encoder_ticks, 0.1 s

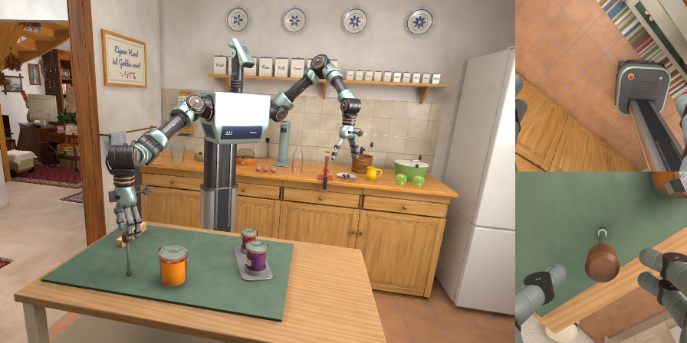R joints 31 49 61 41 -101 -35, 480 -609 172, -1 0 -100, 97 23 -1, 63, tips 0 -39 146, 12 40 147, -12 40 147. L joints -24 148 109 -39 50 -77, 458 376 345, 0 0 -100, 0 -100 0, 126, tips 0 75 145, 12 -74 147, -12 -74 147. Torso joints 860. Base. Camera 1461 -775 604, -81 53 -24, 54 84 5
2402,2608,2742,2518,895,1646,63,0,-39,146,12,40,147,-12,40,147,1770,3730,3290,1599,2618,1175,126,0,75,145,12,-74,147,-12,-74,147,860,0,0,2048

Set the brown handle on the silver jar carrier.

2390,2601,2733,2516,916,1643,54,0,-36,146,12,36,147,-12,35,147,1770,3729,3290,1598,2618,1176,126,0,75,145,12,-74,147,-12,-74,147,860,0,0,2048
